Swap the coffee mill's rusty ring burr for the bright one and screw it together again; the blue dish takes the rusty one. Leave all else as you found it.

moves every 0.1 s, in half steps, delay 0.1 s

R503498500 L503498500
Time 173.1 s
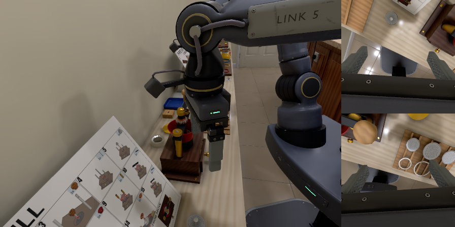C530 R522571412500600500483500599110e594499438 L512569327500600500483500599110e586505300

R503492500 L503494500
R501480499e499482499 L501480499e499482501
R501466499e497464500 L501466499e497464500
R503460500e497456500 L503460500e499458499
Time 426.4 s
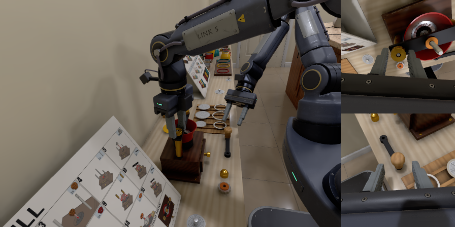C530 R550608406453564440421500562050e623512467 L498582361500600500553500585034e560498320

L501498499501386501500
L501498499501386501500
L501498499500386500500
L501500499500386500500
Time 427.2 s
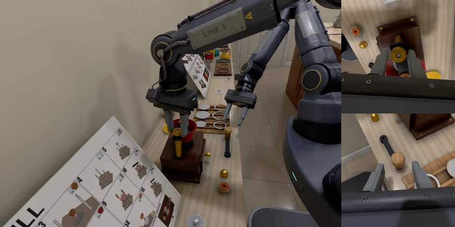C530 R550608406453564440421500562050e623512467 L498582361500600500412500547034e567498332

L501500499500388500500
L501500499500396500500
L503498497500430500500
hold
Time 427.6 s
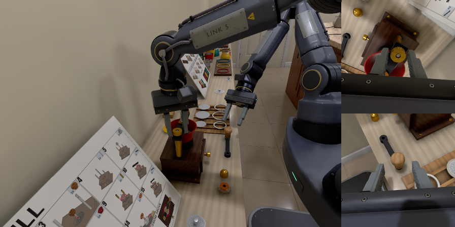C530 R550608406453564440421500562050e623512467 L498583361500600500404500471034e569499339

hold
L500500497500500500483
hold
hold
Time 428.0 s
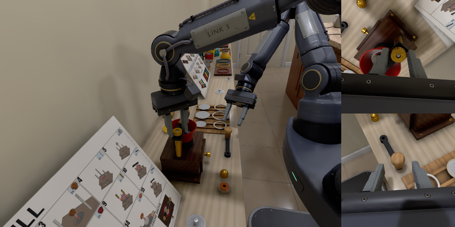C530 R550608406453564440421500562050e623512467 L498582361500600500409500459034e570499340

hold
hold
hold
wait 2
L501498499500546500500
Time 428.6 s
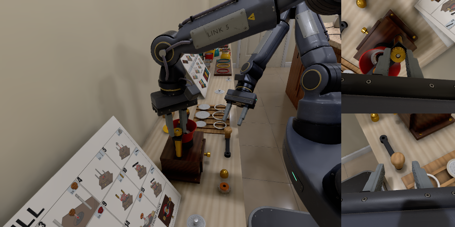C530 R550608406453564440421500562050e623512467 L498582361501600500409500459026e570499340

L501498499500592500500
L501498499501614501500
L501498499501612501500
L503498497500614500500
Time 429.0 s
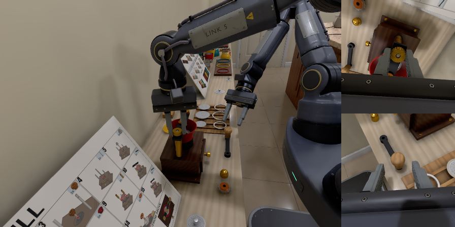C530 R550608406453564440421500562050e623512467 L498582361500600500400500509026e568498335

L503498497500612500500
L503498497501612499500
L504498498501616499500
L504498498500614500500e487502475
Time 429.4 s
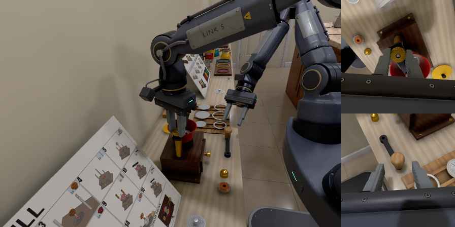C530 R549608406453564440421500562050e624512467 L498582361500600500438500579026e565498328

L504498498500612500500
L504498498501614499500
L503498497501614499500
L503498497500612500500
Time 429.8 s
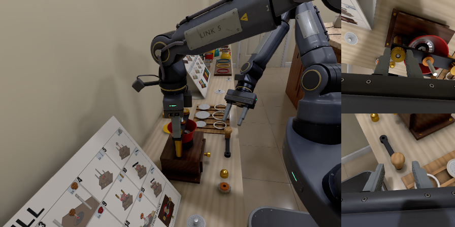C530 R550608406453564440421500562050e624512467 L498583361500600500516500599026e562498323

L503498497500614500500
L503498497499614499500
L503498497500614500500
L503498497500612500500
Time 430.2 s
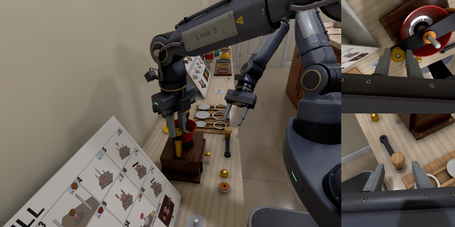C530 R550608406453564440421500562050e624512467 L498583361500600500577500564026e559499317

L503498497500614500500
L503498497500614500500
L503498497500612500500e488506487
L503498497500612500500
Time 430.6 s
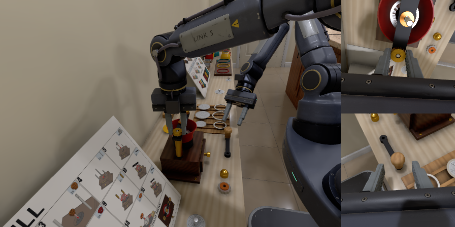C530 R550608406453564440421500562050e624512467 L498583361500600500598500478026e556501313

L501498496500614500500
L501498496500614500500
L501498496500614500500
L501498496500612500500
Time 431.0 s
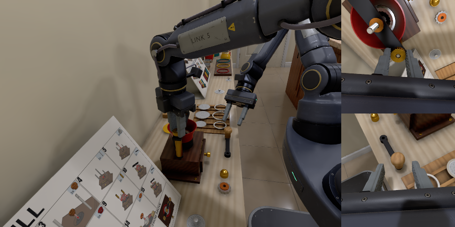C530 R550608406453564440421500562050e624512467 L498583361500600500551500414026e553502309

L501498496500604500510
L501498496500570500509
hold
hold
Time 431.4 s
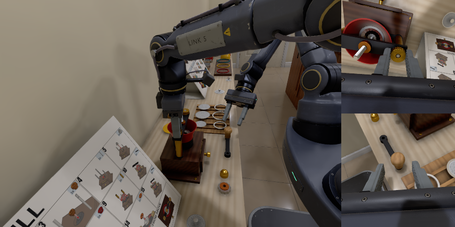C530 R550608406453564440421500562050e624512467 L498583361500600500484500401026e550504306

hold
L503500500
L501500501500492500500
L503500500500456500500
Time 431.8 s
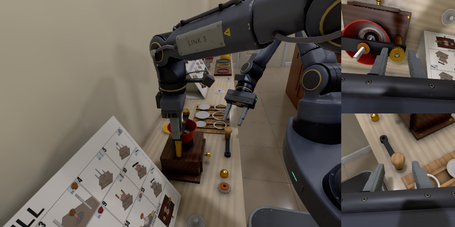C530 R550608406453564440421500562050e623512467 L498583361500600500483500401035e550504305

L501498499500414500500
L501498499500390500500
L501498499500386500500
L501498499499388501500
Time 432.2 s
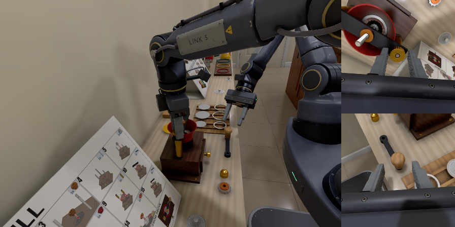C530 R550608406453564440421500562050e623512467 L498583361501600500534500406035e552503308

L501498499499386501500
L503498500500388500500
L501500499500386500500
L501500499500386500500
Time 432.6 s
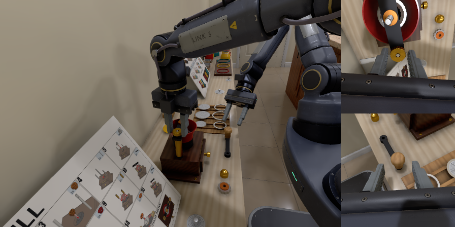C530 R550608406453564440421500562050e623512467 L498583361500600500587500450035e555501312

L501498499500388500500e517492526
L503498497500384500500
L501498499500388500500
L501500499500388500500
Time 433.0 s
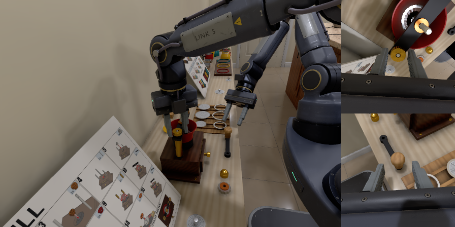C530 R550608406453564440421500562050e624512467 L498583361500600500595500530035e558499317

L501498499500386500500
L501498499500386500500
L501498499500388500500
L501500499500388500500
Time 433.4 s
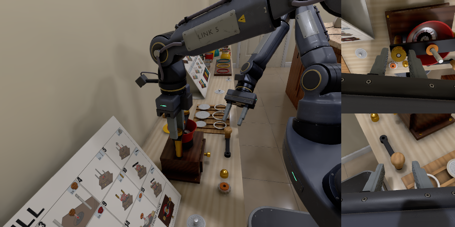C530 R550608406453564440421500562050e624512467 L498583361500600500534500594035e561498321

L503500497499386501500
L503498497499386501500
L501498499500388500500
L501500499501386501500e515502537
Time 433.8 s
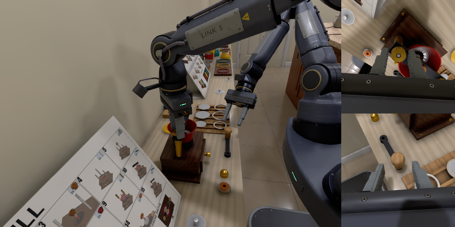C530 R550608406453564440421500562050e624512467 L498583361500600499456500590035e564498327

L501500499501386501500
L503498500500386500500
L503498497500386500500
L501498499500386500500
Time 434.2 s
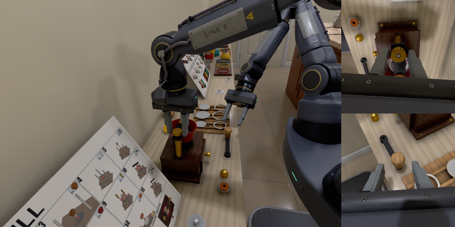C530 R550608406453564440421500562050e623512467 L498583361500600500404500529035e567498334

L501500499500396500500
L501500499500432500500
L501498499500472500500
hold
